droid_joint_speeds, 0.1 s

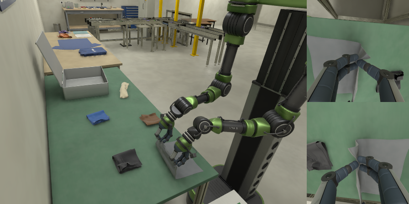R joints -11 -4 98 -18 -46 -157, 543 -162 82, 19 -2 -98, -98 9 -19, 0, tips 0 -7 142, 12 7 144, -12 9 145. L joints -28 6 87 -26 -48 -146, 561 16 81, 18 -1 -98, 98 -6 18, 0, tips 0 6 141, 12 -7 144, -12 -6 144. Torso joints 738. Base. Camera 1002 522 817, -43 -75 -51, -88 47 4

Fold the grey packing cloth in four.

[-0.14, -0.33, 0.22, -0.46, 0.34, 0.45, 1.00, 0.000, 0.000, 0.000, 0.000, 0.000, 0.000, 0.000, 0.000, 0.000, -0.11, -0.34, 0.29, -0.38, 0.28, 0.36, 1.00, 0.000, 0.000, 0.000, 0.000, 0.000, 0.000, 0.000, 0.000, 0.000, 0.000, 0.000, 0.000, 0.00]
